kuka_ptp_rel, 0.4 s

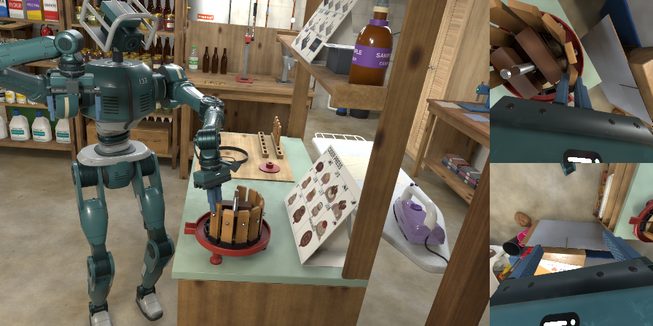R joints 133 53 -100 107 -58 106 -109, 372 -239 409, 0 0 -100, 26 97 0, 110. L joints 88 3 -85 38 -106 81 49, 667 76 181, 24 5 -97, 22 -97 1, 11. Torso joints 435. Base. Camera 1542 -485 798, -73 55 -41, 56 82 9

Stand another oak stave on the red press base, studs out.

L: PTP_REL {A1 -0.78, A2 -0.12, A3 -0.27, A4 -0.28, A5 -0.25, A6 -0.84, A7 0.01}
L: GRIP(0.1)
